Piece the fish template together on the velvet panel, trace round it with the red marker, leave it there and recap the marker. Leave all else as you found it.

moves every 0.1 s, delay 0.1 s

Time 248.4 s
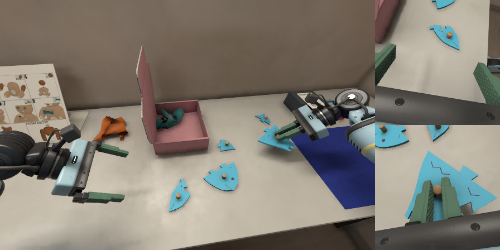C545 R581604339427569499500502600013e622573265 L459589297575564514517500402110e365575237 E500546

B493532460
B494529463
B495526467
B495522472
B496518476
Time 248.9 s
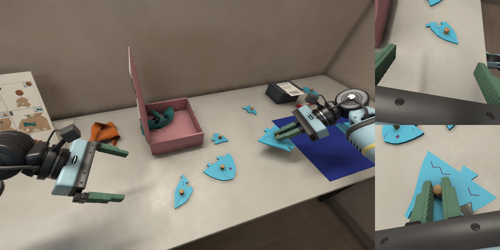C545 R581604339427569499500502600013e622573263 L459589297575564514517500402110e364575238 E500546

B497514481
B497511486
B498507491
hold
hold
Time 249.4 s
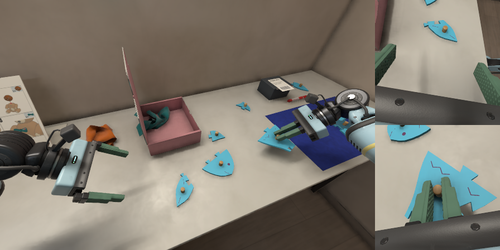C545 R581604339427569499500501600013e622573263 L459589297575564514517501402110e364575239 E500546

hold
R504500502500503500500
R507499504500507500500
R513500507500512500500
R518500510500516500500
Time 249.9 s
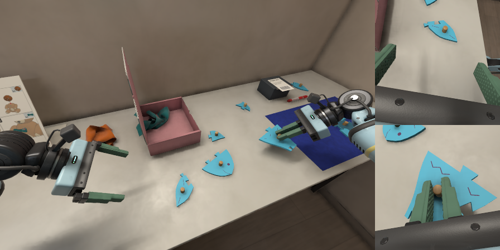C545 R584604341428569506510502600013e623573261 L459589297575564514517500402110e364575238 E500546

R521501511500518500500
R521500511501519500500
R521500511501519500500
R520500511500518500500
R520501510500518500500
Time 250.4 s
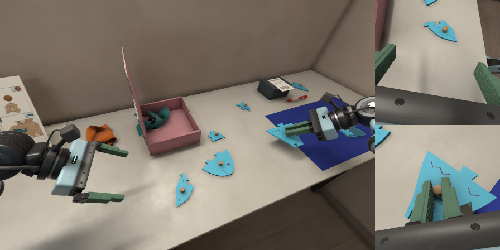C545 R595605347434569530543501591013e628573253 L459589297575564514517500402110e364575238 E500546

R521501510500518500500
R522500510501518500500
R522500511501518500500
R522500510500518500500
R521500510500518500500
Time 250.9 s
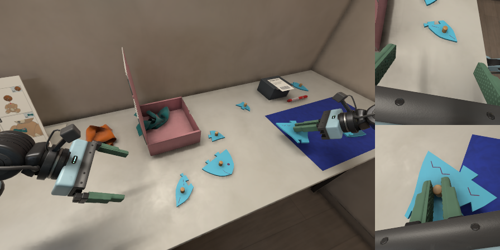C545 R608605352450569552573501569013e632571247 L459589297575564514517500402110e364575238 E500546

R522500510500518500500
R522501509500518500500
R523501509500518500500
R522501509500518500500
R522500509500518500500
